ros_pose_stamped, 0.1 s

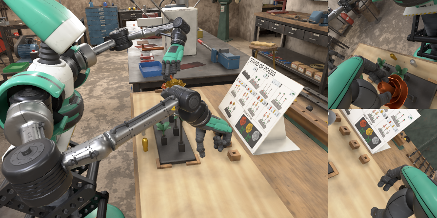R 549 -302 165, 1 0 -100, 90 44 1, 43, tips 15 18 125, 24 76 126, 6 76 125, -10 41 66, -21 39 60. L 495 123 240, 1 -1 -100, 53 85 0, 16, tips 16 -31 124, 24 -62 125, 6 -62 125, -10 -43 56, -22 -42 51. Base. Camera 360 -895 598, 9 89 -44, 99 -12 -4
right_pose: {position: {x: 0.5495, y: -0.3021, z: 0.1653}, orientation: {x: 0.531, y: 0.848, z: 0.002, w: 0.002}}
right_gripper: {position: 0.0433}
right_thumb: {thumb_x: 0.0154, thumb_y: 0.0175, thumb_z: 0.1247}
right_index: {index_x: 0.0237, index_y: 0.0760, index_z: 0.1259}
right_middle: {middle_x: 0.0060, middle_y: 0.0756, middle_z: 0.1254}
right_ring: {ring_x: -0.0102, ring_y: 0.0406, ring_z: 0.0659}
right_little: {little_x: -0.0212, little_y: 0.0392, little_z: 0.0596}
left_pose: {position: {x: 0.4950, y: 0.1233, z: 0.2401}, orientation: {x: 0.276, y: 0.961, z: -0.002, w: 0.005}}
left_gripper: {position: 0.0157}
left_thumb: {thumb_x: 0.0156, thumb_y: -0.0311, thumb_z: 0.1242}
left_index: {index_x: 0.0240, index_y: -0.0619, index_z: 0.1251}
left_middle: {middle_x: 0.0063, middle_y: -0.0617, middle_z: 0.1253}
left_ring: {ring_x: -0.0100, ring_y: -0.0433, ring_z: 0.0560}
left_little: {little_x: -0.0219, little_y: -0.0417, little_z: 0.0508}
base: {forward: 0.0000, left: 0.0000, turn_left: 0.000}

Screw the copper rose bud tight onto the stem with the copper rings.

right_pose: {position: {x: 0.5491, y: -0.3021, z: 0.1651}, orientation: {x: 0.530, y: 0.848, z: 0.003, w: 0.002}}
right_gripper: {position: 0.0432}
right_thumb: {thumb_x: 0.0153, thumb_y: 0.0174, thumb_z: 0.1247}
right_index: {index_x: 0.0237, index_y: 0.0752, index_z: 0.1259}
right_middle: {middle_x: 0.0060, middle_y: 0.0757, middle_z: 0.1254}
right_ring: {ring_x: -0.0103, ring_y: 0.0407, ring_z: 0.0656}
right_little: {little_x: -0.0208, little_y: 0.0393, little_z: 0.0597}
left_pose: {position: {x: 0.4946, y: 0.1223, z: 0.2399}, orientation: {x: 0.479, y: 0.878, z: 0.002, w: 0.003}}
left_gripper: {position: 0.0008}
left_thumb: {thumb_x: 0.0150, thumb_y: -0.0459, thumb_z: 0.1196}
left_index: {index_x: 0.0227, index_y: -0.0553, index_z: 0.1232}
left_middle: {middle_x: 0.0063, middle_y: -0.0545, middle_z: 0.1223}
left_ring: {ring_x: -0.0101, ring_y: -0.0435, ring_z: 0.0559}
left_little: {little_x: -0.0215, little_y: -0.0417, little_z: 0.0507}
base: {forward: -0.0001, left: -0.0001, turn_left: 0.000}
